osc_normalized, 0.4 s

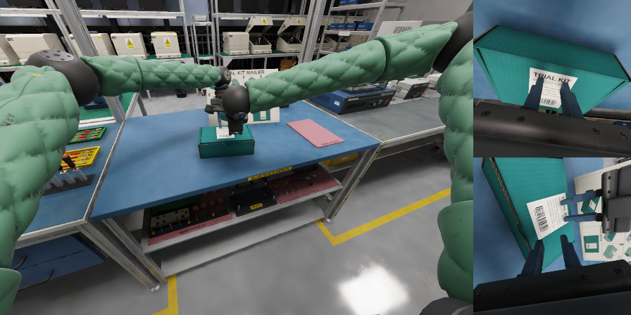R 740 -81 137, 68 -1 -74, 74 -1 68, 30. L 843 -54 93, -41 0 -91, -1 -100 0, 30. Base. Head -8 38. Camera 149 -13 456, 77 -11 -62, -14 -99 0

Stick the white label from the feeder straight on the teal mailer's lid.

[0.077, -0.627, 0.130, 0.070, 0.296, -0.108, 0.46, -0.116, 0.001, 0.034, -0.006, -0.226, 0.001, 0.45, 0.000, 0.000, 0.000, 0.000, 0.000]
